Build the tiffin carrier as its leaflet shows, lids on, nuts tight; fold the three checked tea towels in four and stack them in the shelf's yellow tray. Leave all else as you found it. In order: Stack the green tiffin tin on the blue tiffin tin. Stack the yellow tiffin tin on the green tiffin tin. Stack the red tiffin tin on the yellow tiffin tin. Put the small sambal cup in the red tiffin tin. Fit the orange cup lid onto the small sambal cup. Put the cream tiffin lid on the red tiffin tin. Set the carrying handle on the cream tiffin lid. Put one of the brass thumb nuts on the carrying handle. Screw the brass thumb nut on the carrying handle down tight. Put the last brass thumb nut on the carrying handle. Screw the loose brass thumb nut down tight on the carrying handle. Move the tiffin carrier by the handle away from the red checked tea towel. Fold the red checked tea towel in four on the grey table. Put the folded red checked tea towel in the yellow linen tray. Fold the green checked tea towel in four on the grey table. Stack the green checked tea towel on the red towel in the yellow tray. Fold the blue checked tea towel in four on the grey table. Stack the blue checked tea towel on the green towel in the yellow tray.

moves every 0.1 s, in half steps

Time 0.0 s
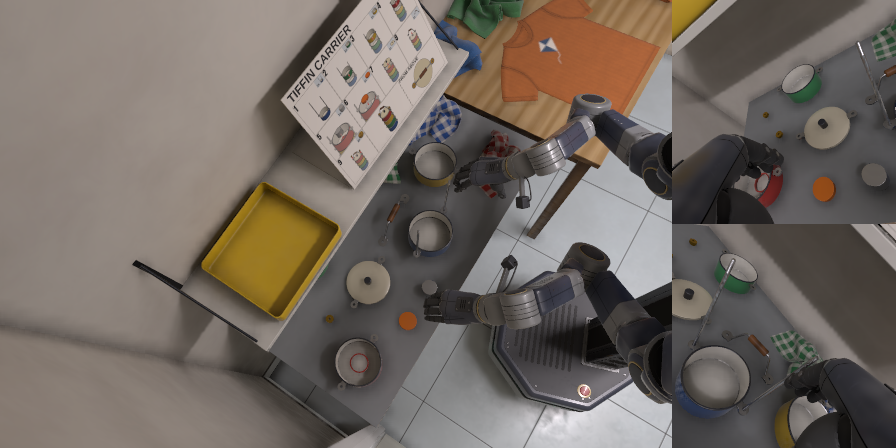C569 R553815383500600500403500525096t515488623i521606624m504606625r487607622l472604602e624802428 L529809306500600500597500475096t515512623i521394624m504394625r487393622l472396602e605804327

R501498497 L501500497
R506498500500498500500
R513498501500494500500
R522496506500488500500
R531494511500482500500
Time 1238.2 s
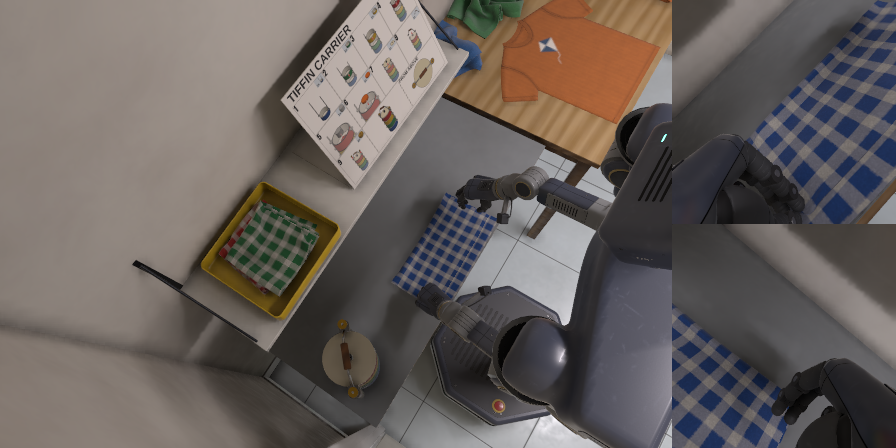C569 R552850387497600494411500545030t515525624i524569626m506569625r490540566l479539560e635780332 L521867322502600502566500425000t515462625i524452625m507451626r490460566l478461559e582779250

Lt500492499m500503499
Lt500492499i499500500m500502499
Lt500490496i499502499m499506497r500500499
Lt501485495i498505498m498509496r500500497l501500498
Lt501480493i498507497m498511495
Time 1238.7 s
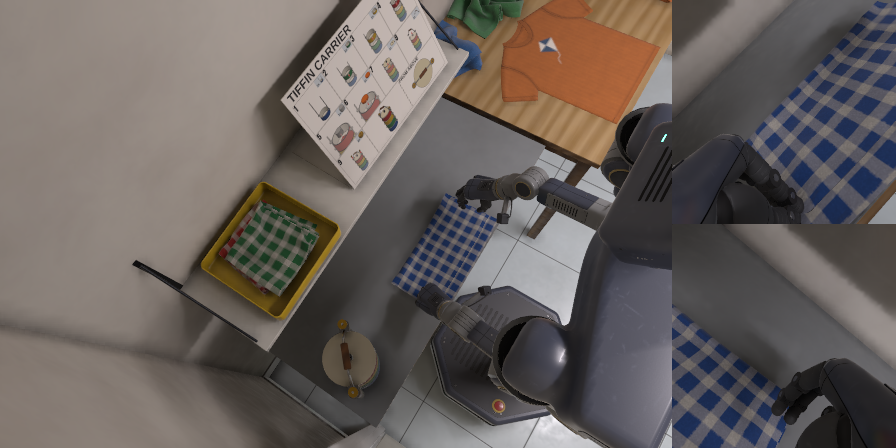C569 R552850387497600494411500545030t515525624i524569626m506569625r490540566l479539560e635780332 L521866322502600502566500425000t514459626i523454624m506450626r490460565l479461559e582779250

Lm499510495r500500497l501499497
Lr500500497
Ll500500498
Lr500500497l500500498
Ll500500498
Lr500499497l500499498
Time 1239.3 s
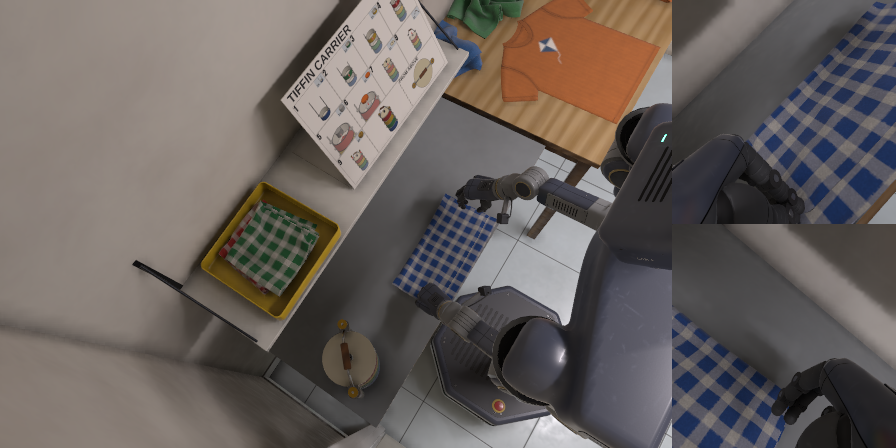C569 R552850387497600494411500545030t515525624i524569626m506569625r490540566l479539560e635780332 L521867322502600502566500425000t514458626i524455624m507451627r490460560l479460554e582779250

Lr500499497l500499498
Ll500499498
Lr500499498l500499498
hold
Lr499499499
Lr499498499
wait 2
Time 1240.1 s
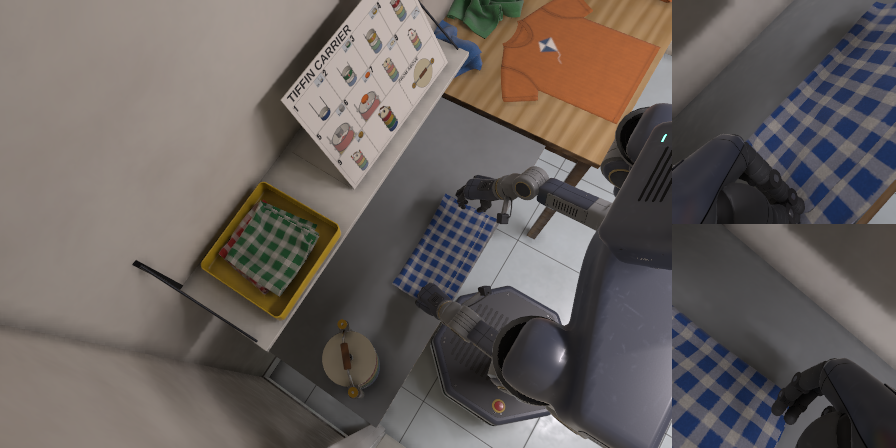C569 R552850387497600494411500545030t515525624i524569626m506569625r490540566l479539560e635780332 L521867322502600502566500425000t515458626i524454624m507451627r490457556l478458551e582779250

L503494498
L505490497
L507488496
L507490493
L509492492
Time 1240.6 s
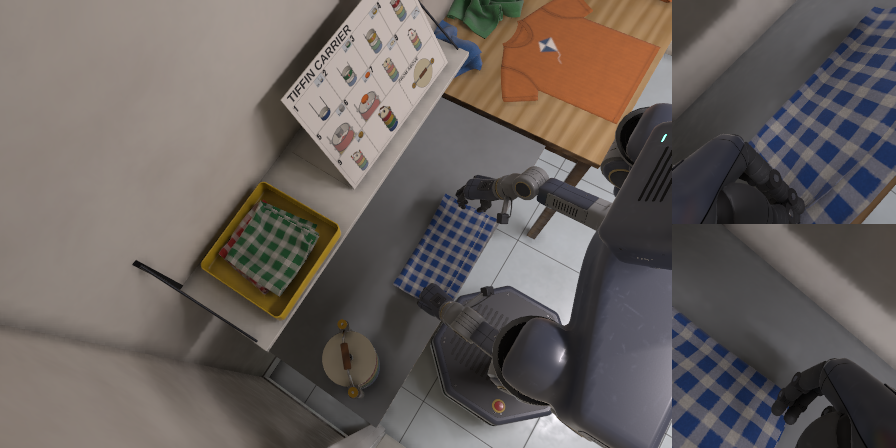C569 R552850387497600494411500545030t515525624i524569626m506569625r490540566l479539560e635780332 L523864321502600502566500425000t514458626i524454624m507451627r490457556l478458551e584777249

L512494492
L512498492
L509502492
L506502494
hold
